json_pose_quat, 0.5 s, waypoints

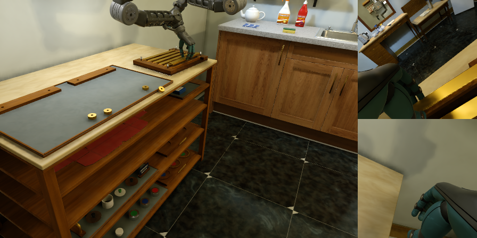R 364 -292 974, 0 0 -100, 100 0 0, 26, tips 15 27 124, 24 67 125, 6 67 125, -10 40 66. L 35 -124 881, 0 -1 -100, 97 22 0, 17, tips 13 -27 124, 24 -59 126, 6 -59 125, -10 -43 56. Base. Camera -983 887 1295, 62 -60 -50, -67 -74 5
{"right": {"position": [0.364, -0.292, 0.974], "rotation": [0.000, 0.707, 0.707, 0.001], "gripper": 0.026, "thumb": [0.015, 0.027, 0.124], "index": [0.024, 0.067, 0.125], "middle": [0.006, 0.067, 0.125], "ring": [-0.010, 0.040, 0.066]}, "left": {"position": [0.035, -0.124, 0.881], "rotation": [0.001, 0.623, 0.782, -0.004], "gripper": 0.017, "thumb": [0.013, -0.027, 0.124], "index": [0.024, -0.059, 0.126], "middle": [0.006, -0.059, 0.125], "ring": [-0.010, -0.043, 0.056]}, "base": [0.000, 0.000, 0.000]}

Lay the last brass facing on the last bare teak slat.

{"right": {"index": [0.024, 0.067, 0.126], "middle": [0.006, 0.067, 0.126]}, "left": {"position": [0.033, -0.126, 0.864], "rotation": [-0.004, 0.623, 0.783, -0.007], "gripper": 0.002, "thumb": [0.016, -0.041, 0.120], "index": [0.022, -0.051, 0.123], "middle": [0.006, -0.052, 0.122]}}
